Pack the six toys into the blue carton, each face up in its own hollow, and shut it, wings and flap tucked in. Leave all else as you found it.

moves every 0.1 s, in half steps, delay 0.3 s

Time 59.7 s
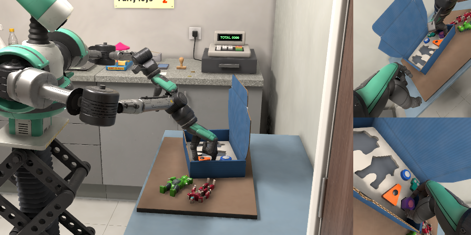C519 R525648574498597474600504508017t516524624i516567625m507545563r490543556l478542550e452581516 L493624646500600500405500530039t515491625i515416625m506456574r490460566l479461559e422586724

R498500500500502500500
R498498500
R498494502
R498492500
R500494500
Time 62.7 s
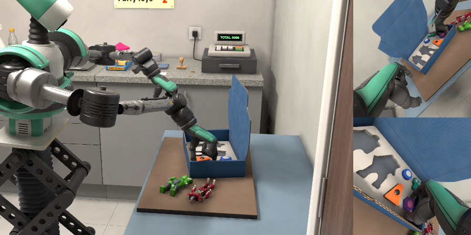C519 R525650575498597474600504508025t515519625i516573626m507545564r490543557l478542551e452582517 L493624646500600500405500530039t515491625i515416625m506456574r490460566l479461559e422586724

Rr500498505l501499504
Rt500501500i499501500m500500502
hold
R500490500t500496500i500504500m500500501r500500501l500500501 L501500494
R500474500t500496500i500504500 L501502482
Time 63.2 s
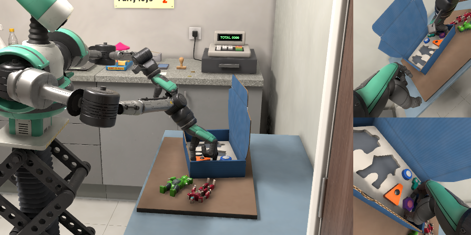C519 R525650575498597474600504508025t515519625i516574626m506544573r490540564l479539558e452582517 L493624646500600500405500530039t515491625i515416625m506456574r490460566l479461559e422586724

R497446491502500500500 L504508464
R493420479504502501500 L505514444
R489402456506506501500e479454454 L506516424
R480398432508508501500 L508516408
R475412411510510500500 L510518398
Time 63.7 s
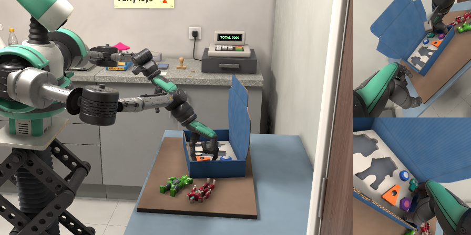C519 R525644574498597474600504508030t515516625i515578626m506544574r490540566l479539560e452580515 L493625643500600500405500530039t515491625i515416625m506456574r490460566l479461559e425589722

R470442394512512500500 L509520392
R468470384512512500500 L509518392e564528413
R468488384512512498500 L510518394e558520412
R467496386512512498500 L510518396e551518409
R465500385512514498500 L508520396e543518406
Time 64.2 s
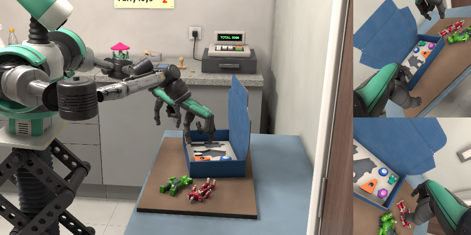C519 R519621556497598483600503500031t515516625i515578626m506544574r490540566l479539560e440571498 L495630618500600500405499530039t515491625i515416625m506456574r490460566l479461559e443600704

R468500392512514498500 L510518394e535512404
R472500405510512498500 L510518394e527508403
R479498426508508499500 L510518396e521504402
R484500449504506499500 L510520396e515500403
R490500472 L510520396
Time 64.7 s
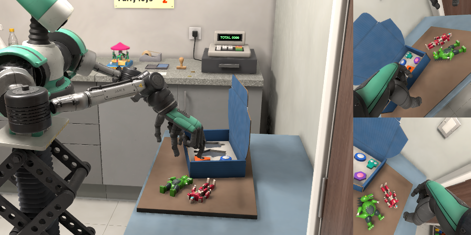C519 R509620523499600496599501487031t515516625i515578626m506544574r490540566l479539560e412572479 L498636587499600501405499530039t515491625i515416625m506456574r490460566l479461559e456605673

R498500490 L512518397
R500500498502500500500 L511518405e500482409
L509518418e504466424
L506514438e505464444
L504510458e502474460
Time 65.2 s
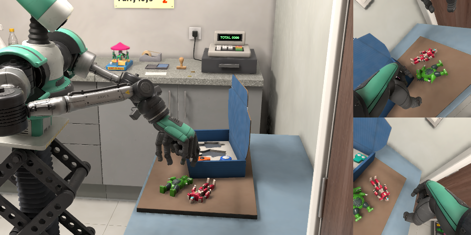C519 R506620514499600499599500484031t515516625i515578626m506544574r490540566l479539560e406572477 L500641559499600501405499530039t515491625i515416625m506456574r490460566l479461559e458603647

L504504476e499484478
hold
L500500500
hold
hold
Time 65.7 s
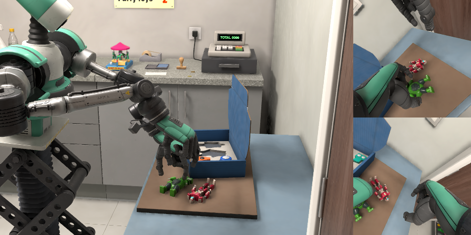C519 R506620514499600500599500484031t515516625i515578626m506544574r490540566l479539560e406572477 L501644546499600500405499530039t515491625i515416625m506456574r490460566l479461559e458597637

L502516500t500495500i500505500e502496500
L502532500502500502500e502492498
L502538500t500495500i500505500e498500498
L502534500t500496500i500505500e496508497
L500524500t500497500i500505500
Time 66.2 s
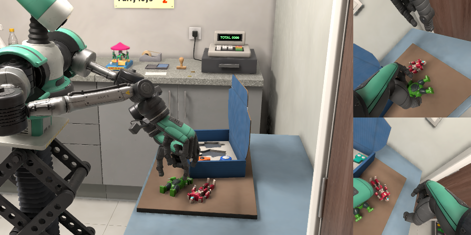C519 R506620514499600500599501484031t515516625i515578626m506544574r490540566l479539560e406572477 L501645546499600500405499530038t515490625i515417625m506456574r490460566l479461559e458596637

L500514502t500496500i500505500
Lt500496500i499505500
Lt500496500i499505500
L500500500t500495500i500499500
Li501505499
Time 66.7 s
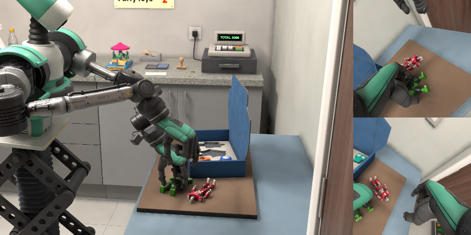C519 R506620514499600500599501484031t515516625i515578626m506544574r490540566l479539560e406572477 L501653546498600501405498530027t515483625i515426625m506456574r490460566l479461559e457597636

Lt501486497i502515497m500500497r500499498l500500498
Lt502478494i503525493r500500497
Lt502475493i503526492m500500497l501500497
Lt502474493i503526492m500500497r500500497
Lm500500497r500500497l501499498
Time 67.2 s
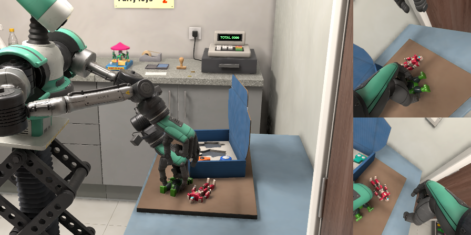C519 R506620514499600500599500484031t515516625i515578626m506544574r490540566l479539560e406572477 L501653546498600501405498530022t515479625i515428625m506456574r490460566l479461559e457597636

Lm500500497r500500497l500500498
Lm500500497r500500497l500500498
hold
Rt500498500i500502500 L500498502m500500497r500499497l500499498
Rt500494500i500506500 L500484502
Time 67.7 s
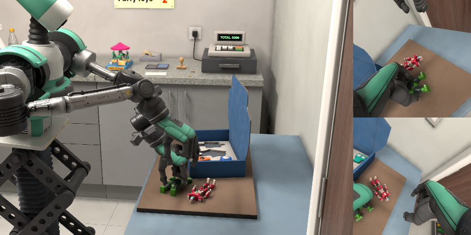C519 R506620514499600500599501484031t515516625i515578626m506544574r490540566l479539560e406572477 L501653546499600501405498530021t515479625i514430625m506456568r491460560l479460555e457597636

L500464500t502474492m500500497l500499498
L500432500500502500500m500499498r499499499e513468508
L503410507500504500500t501481495i503519495r499499499l500499499e522442516
L511404522500510500500t501485497i503516496m500499499l500499499e523444532
L518414541500518500500t501487498i503514497r500499499e518466551
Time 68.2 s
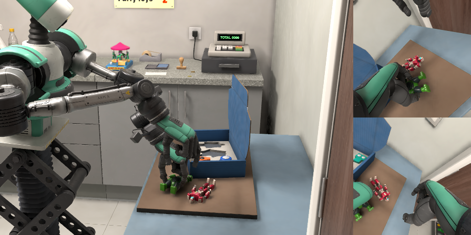C519 R506620514499600500599501484038t515510625i515584626m506544574r490540566l479539560e406573477 L501648546498600501405498530020t515478624i514430625m506456564r491459557l479459552e459594637

Rt500499500 L528440565500530500500t501484497i503516496
L537466585500538502500t501481495i502519495r500499499
L543486598500544502500t501478494i502521494
L547498602500548500500t501481495i502519495
L548506605500550500500t501485497i502516496
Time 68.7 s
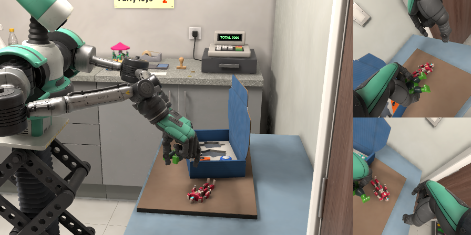C519 R506620514500600500599500484039t515510625i515584626m506544574r490540566l479539560e406572477 L505628554499600501410499543022t515479625i516430625m506455562r490458556l478458551e463586648

L546514606500550500500t501482496i503519495
L546534606500548500500t502479495i504521494
L546554604500548500500t502476494i504524493
L542570594500544500500t502474493i503526492
L534574578500538500500
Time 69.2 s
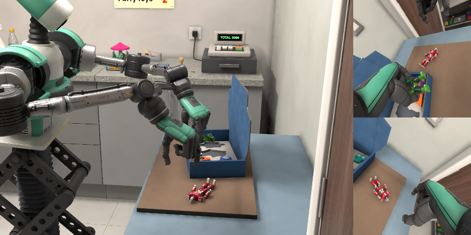C519 R506620514499600500599501484040t515509625i515584626m506544574r490540566l479539560e406572477 L518627581500600501437499577021t515479624i514430625m506455562r490457556l478458551e462588673

L524560556500528500500
L515538537500518500500
L507518519502510498500e500498498
Lt501481495i503518495
Lt501488497i502512497
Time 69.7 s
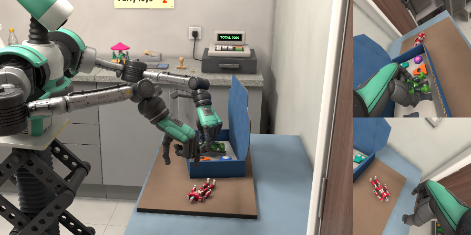C519 R506620514499600500599501484040t515509625i515584626m506544574r490540566l479539560e406572477 L528644604499600500468500595021t515479624i514430625m506455562r490457556l478458551e458596679

Lt501488498
L500500498
L500502498
L498504498500500498500
L498504500
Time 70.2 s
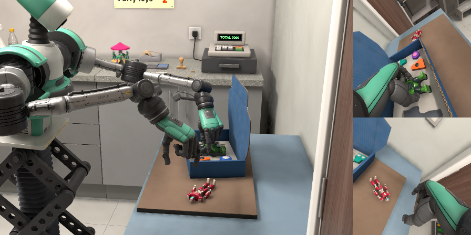C519 R506620514499600500599501484040t515509625i515584626m506544574r490540566l479539560e406572477 L529646606500600501472499596022t515479624i515430625m506455562r490457556l478458551e458596679

L498506500
L500506500
L500506500
hold
hold
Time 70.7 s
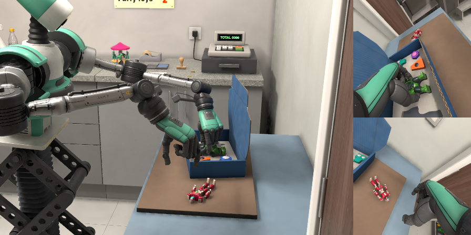C519 R506620514499600500599501484040t515509625i515584626m506544574r490540566l479539560e406572477 L529648606501600501472499596022t515480625i515430625m506455562r490457556l478458551e458596679

hold
Lt500493499i501506499
Lt500501500i500501500
Li500499500
Lt500501500i500499500
Lt500502500i500498500
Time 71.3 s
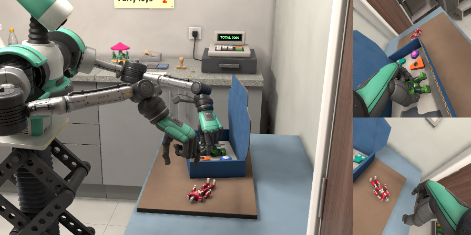C519 R506620514499600500599501484040t515509625i515584626m506544574r490540566l479539560e406572477 L529648606501600501472499596023t515480625i515429625m506455562r490457556l478458551e458597679

Lt500503500i500497500
Lt500503500i500494500m500501504r500501504l500501503
Lt500501500m500502507
Lm500501508r500502507l501502506
Li501500500m500500506r500501504l500501503
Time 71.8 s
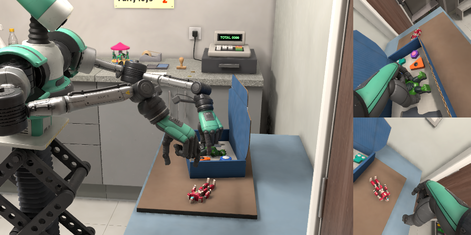C519 R506620514499600500599501484040t515509625i515584626m506544574r490540566l479539560e406572477 L529648606501600501472499596028t515483625i514426626m506455562r490457556l478458551e458597679

Lm500500505r500500504l500500503
Lr500500502l500500502
Lr500500502
Lr500500502
Lr500500502l501500501
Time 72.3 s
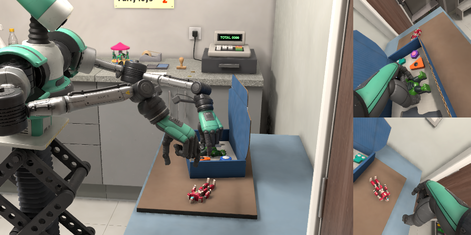C519 R506620514499600500599501484040t515509625i515584626m506544574r490540566l479539560e406572477 L529648606501600501472499596029t514484625i515423626m506457574r490459564l478460558e458597679

Lt501494500i500505500l501501502
hold
Lt500495500i499505500
Lt500495500i500505500
Lt500500499i500506500
Lt500498499i500503499
Lt501493498i501507498m500500499r500500498l500500498
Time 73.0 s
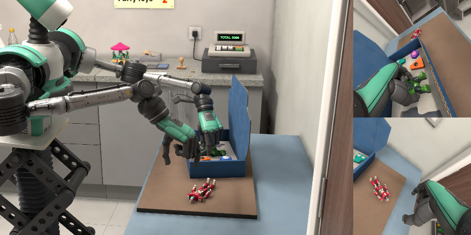C519 R506620514499600500599501484040t515509625i515584626m506544574r490540566l479539560e406572477 L529648606501600501472499596022t515479625i515427626m506457574r490459566l479461560e458597679

Lt501488498i501510497m500500497r500500497
Lr500500497l501500497
Lt500491499i501508499m500500497r500500497
Lt500495500i501504500m500500497r500500497l501499497
Lm500500497r500500497
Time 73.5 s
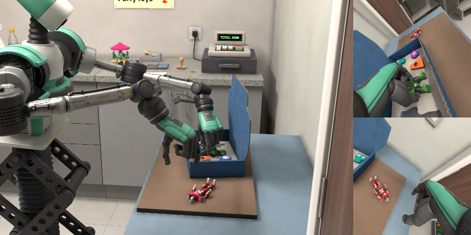C519 R506620514499600500599501484040t515509625i515584626m506544574r490540566l479539560e406572477 L529648606501600501472499596020t515478624i515430625m506457572r490459564l479461558e458597679

Lm500500497l500499498
Lm500499498r500499498
hold
hold
hold
L502500500
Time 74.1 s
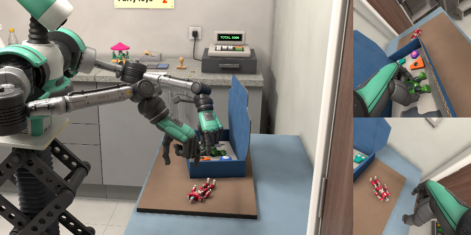C519 R506620514499600500599501484040t515509625i515584626m506544574r490540566l479539560e406572477 L529648606501600501472499596021t515479625i515429626m506456567r490459559l479460554e458597679

hold
L502500500
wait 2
Lt500496499i500504499
Lt500499500i500501500
L500498502t500501500i500499500
Lt500501500i500498500
Lt500502500i500498500
Lt500503500i500497500
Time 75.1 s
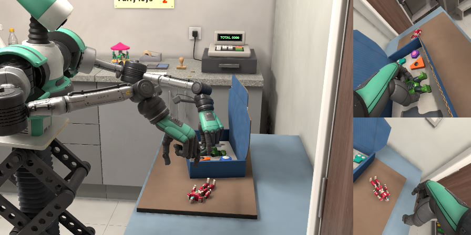C519 R506620514499600500599501484040t515509625i515584626m506544574r490540566l479539560e406572477 L530648606501600501472499596022t515479625i515429626m506456567r490459559l479460554e458597678

Lt500504500i500496500m500500502r500500502l500500501
Lm500501505r500500503l500501503
Lt500501500m500501505r499500503l500501504
Lm500500504l500501504
Lm500500503r500500502l500500502
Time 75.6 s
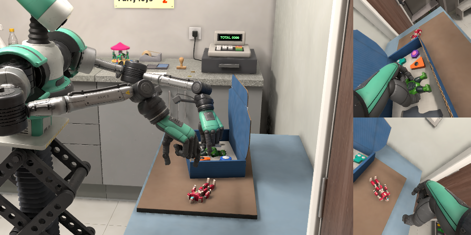C519 R506620514499600500599501484040t515509625i515584626m506544574r490540566l479539560e406572477 L530648606501600501472499596027t515482625i515425626m506456567r490459560l479460554e458596679

Lr500500502l500500502
Lr500500502
hold
Lr500501501
R500500502 L500498500t501501500i500499500
R504508511496500501500 L500484500
R511520522494500501500 L500464500t500501500
R522538542490500502500 L501436504500498500500
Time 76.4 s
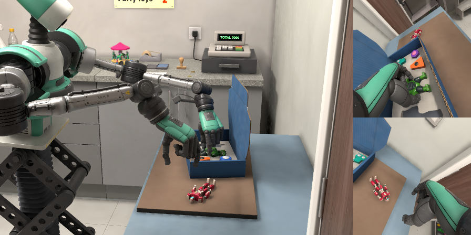C519 R506620514499600500599501484040t515509625i515584626m506544574r490540566l479539560e406572477 L530648606501600501472499596029t515484625i515423626m506457574r490459565l478461560e458596679

R530554557485500504500 L502414512498492502500
R537566575481500503500e587512542 L504400525495482507500
R542570583479498503500 L506394539492472511500e496456538
R540564579479498503500 L507392556488460512500e488456551
R532558568483500503500 L508396568484450512500e479462557
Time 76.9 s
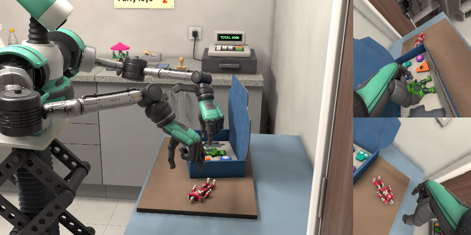C519 R510628522497600492599502484040t515509625i515584626m506544574r490540566l479539560e416574481 L530636607501600501469500595030t515484625i515422626m506457574r490460566l478461560e459592681

R521546548488500502500 L505418574482446513500
R513528530492500499500 L504438576480446511500
R506514513496500499500 L504466576478444509500
L506486576479444507500
L506500576477444505500
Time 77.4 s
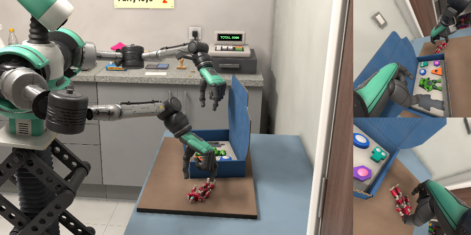C519 R520644539494597476599503484040t515509625i515584626m506544574r490540566l479539560e437578495 L532609622492599487436505577030t515484625i515422626m506457574r490460566l478461560e455583694

L504500576477444503500
L500502575478444501500
L501502573478446497500e440496549
L502502565481452495500e447492540
L502500553483460495500
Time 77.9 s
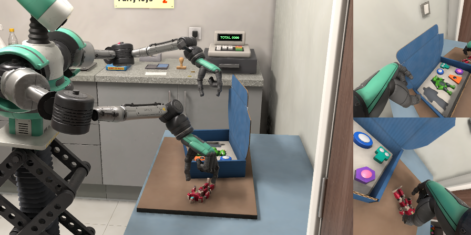C519 R521646541494597475599502484040t515509625i515584626m506544574r490540566l479539560e439579497 L534605641500593464406512533030t515484625i515422626m506457574r490460566l478461560e442583711

R500500500 L500500536488470496500
L500500524492480497500
hold
L499500504
hold
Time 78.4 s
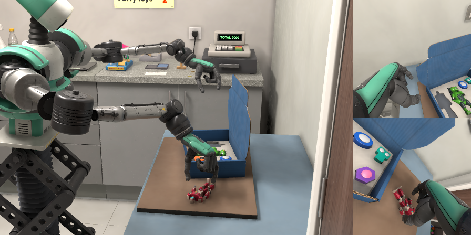C519 R521646541494597475599502484040t515509625i515584626m506544574r490540566l479539560e439579497 L535605657521586453402518489030t515484625i515422626m506457574r490460566l478461560e429582721

hold
R500514502t500504500i500496500
R502528502502500500500
R502534502t500504500i500496500
R500530500t500503500i500495500
R500522500500502498500t500503500i500495500
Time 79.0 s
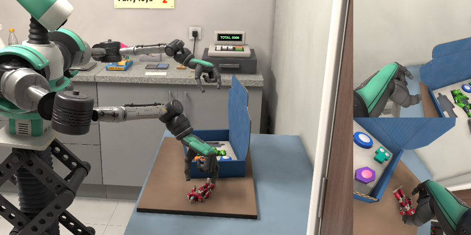C519 R521647541494597475599502484039t515510625i515583626m506544574r490540566l479539560e439580498 L535605658522585453403518487030t515484625i515422626m506457574r490460566l478461560e429582721

R500512500t500504500i500495500
R500504500t500504500i500494500
Rt500504500i500494500
Rt500504500i500494500
Ri500495499
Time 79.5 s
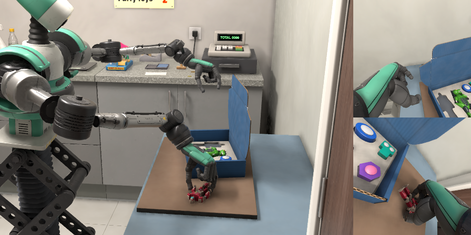C519 R521654542494597476599502484029t515515625i515576626m506544574r490540566l479539560e440583499 L535605658522585453403518487030t515484625i515422626m506457574r490460566l478461560e429582721

Rt501511498i501489497m500500498r500501498l500501498
Rt501519496i502482495m500500497r500500497l501500497
Rt502522495i503480495m500500497r500500497l501500497
Rt502523495i503479494m500500497r500500497l501501497
Ri503478494m500500497r500500497l501500497
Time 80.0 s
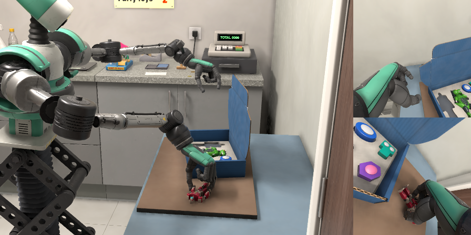C519 R521654542494597476599502484024t515518625i515570625m506544573r490541565l479539559e439583499 L535605658522585453403518487030t515484625i515422626m506457574r490460566l478461560e429582721

Rm500500497r500500497l500500498
Rm500500497r500500497l500500498
hold
R500498500m500500497r500501498l500501498 Lt500502500i500498500
R500486500 Lt500508500i500492500
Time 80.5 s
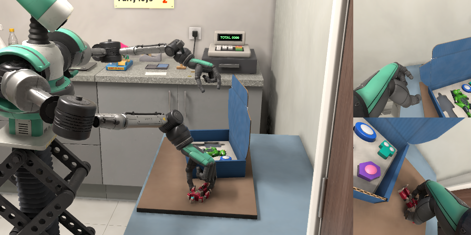C519 R521654541494597476599502484023t515519624i516570625m506544568r490540560l479539554e439583499 L535605658522585453403518487030t515484625i515422626m506457574r490460566l478461560e429582721

R500468502500498500500m500500497r499501498 Lt500509500i500491500
R498440510500492500500
R499420520500484500500m500501498r499501499l500501499
R500416538500472500500e501464496
R500428553500462502500
